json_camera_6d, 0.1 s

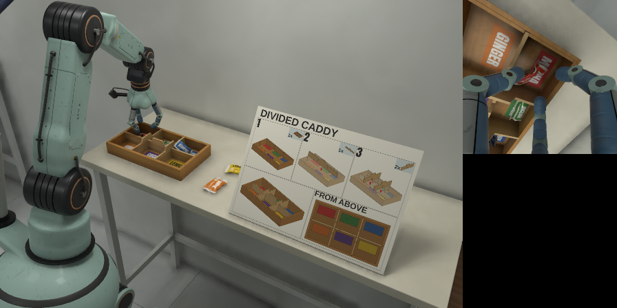R -296 -99 1474, -7 76 65, 51 -53 67, 46, tips 0 -31 147, 27 16 146, -27 16 146. Base. Camera 1647, 1 -83 -55
{"arm": {"position": [-0.296, -0.099, 1.474], "rotation": [-0.858, -0.378, 0.349, 0.510, -0.534, 0.675], "gripper": 0.046, "thumb": [0.000, -0.031, 0.147], "index": [0.027, 0.016, 0.146], "middle": [-0.027, 0.016, 0.146]}, "base": [0.000, 0.000, 0.000]}

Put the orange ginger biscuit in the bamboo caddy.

{"arm": {"position": [-0.281, -0.104, 1.447], "rotation": [-0.797, -0.468, 0.382, 0.599, -0.530, 0.601], "gripper": 0.058, "thumb": [0.000, -0.037, 0.147], "index": [0.032, 0.019, 0.146], "middle": [-0.032, 0.019, 0.146]}, "base": [0.000, 0.000, 0.000]}
